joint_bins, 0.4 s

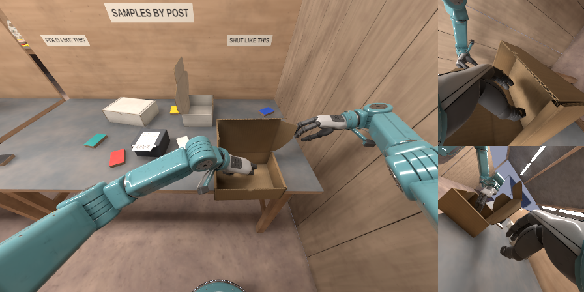R joints 81 34 -35 20 115 -102 -106, 611 -318 902, 16 55 -82, -1 83 56, 26, tips 15 26 124, 21 67 125, 4 68 126. L joints 61 15 -64 103 44 -63 -25, 500 -68 826, 43 -4 -90, 0 100 -4, 62, tips 15 -8 124, 21 -85 125, 4 -85 125. Torso joints 218. Base. Head 0 45. Camera 188 0 1274, 71 0 -71, 0 -100 0

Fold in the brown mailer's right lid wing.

142 119 123 97 122 121 113 71 128 128 128 128 128 128 128 128 128 117 127 122 111 122 147 118 166 128 128 128 128 128 128 128 128 128 128 128 128 128 128 128
